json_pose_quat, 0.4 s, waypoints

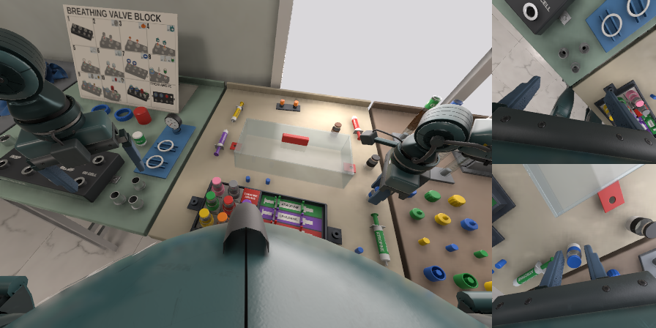R 349 -319 886, 0 0 -100, 87 -50 1, 35. L 325 269 998, -1 1 -100, 41 -91 -1, 110. Base. Head 0 52. Camera 105 0 1312, 62 0 -79, 0 -100 0
{"right": {"position": [0.349, -0.319, 0.886], "rotation": [0.003, 0.866, 0.500, 0.001], "gripper": 0.035}, "left": {"position": [0.325, 0.269, 0.998], "rotation": [0.004, -0.978, -0.209, 0.004], "gripper": 0.110}, "base": [0.000, 0.000, 0.000], "head": [0.000, 0.907]}

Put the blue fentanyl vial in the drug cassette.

{"right": {"rotation": [0.003, 0.864, 0.503, 0.002], "gripper": 0.018}, "left": {"rotation": [0.000, -0.979, -0.204, 0.004]}, "head": [0.000, 0.905]}
